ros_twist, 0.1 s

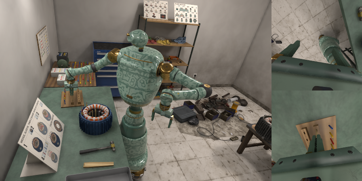R 321 -498 917, 0 -1 -100, 75 -66 1, 3. L 338 359 1040, 0 -1 -100, 0 -100 1, 110. Base. Camera 1245 585 1772, -78 -38 -49, -49 86 11

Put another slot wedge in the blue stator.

right_twist: {linear: {x: 0.006, y: 0.046, z: 0.201}, angular: {x: 0.00, y: 0.00, z: 0.00}}
right_gripper: {position: 0.000}
left_twist: {linear: {x: 0.000, y: 0.000, z: 0.000}, angular: {x: 0.00, y: 0.00, z: 0.00}}
left_gripper: {position: 0.110}
cmd_vel: {linear: {x: 0.000, y: 0.000}, angular: {z: 0.00}}
